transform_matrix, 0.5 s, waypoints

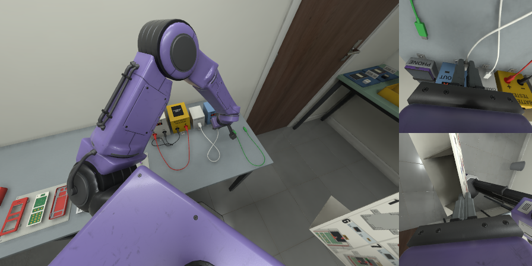R 376 -596 283, -47 17 -87, -81 30 50, 2. L 530 190 65, 24 29 -93, -76 64 0, 12. Base. Head 32 56. Camera 110 36 652, 47 30 -83, 53 -85 0
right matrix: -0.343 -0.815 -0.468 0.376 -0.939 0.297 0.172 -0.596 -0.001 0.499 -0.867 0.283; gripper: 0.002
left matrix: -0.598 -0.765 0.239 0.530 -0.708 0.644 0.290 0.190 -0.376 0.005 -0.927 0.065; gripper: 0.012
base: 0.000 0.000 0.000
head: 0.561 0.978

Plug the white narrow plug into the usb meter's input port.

right matrix: -0.343 -0.812 -0.472 0.376 -0.939 0.295 0.174 -0.594 -0.002 0.503 -0.864 0.284; gripper: 0.000
left matrix: -0.591 -0.771 0.237 0.549 -0.713 0.637 0.292 0.214 -0.376 0.003 -0.927 0.053; gripper: 0.000
